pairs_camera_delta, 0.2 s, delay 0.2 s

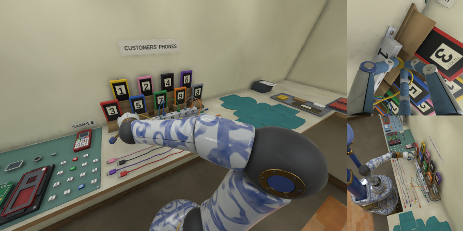R -224 23 576, -39 -10 91, -21 -96 -20, 10, tips 0 -23 145, 7 2 145, -8 3 145. Base. Head -26 35. Camera 417, 0 -82 -57

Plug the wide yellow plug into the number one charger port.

position x=+0 y=+7 z=+5 rotation rx=-0.1 ry=+0.0 rz=+0.0 grip=-4 thumb thumb_x=+0 thumb_y=+11 thumb_z=-5 index index_x=-17 index_y=-8 index_z=-11 middle middle_x=+17 middle_y=-8 middle_z=-11 | base forward=+0 left=+0 turn_left=+0.0
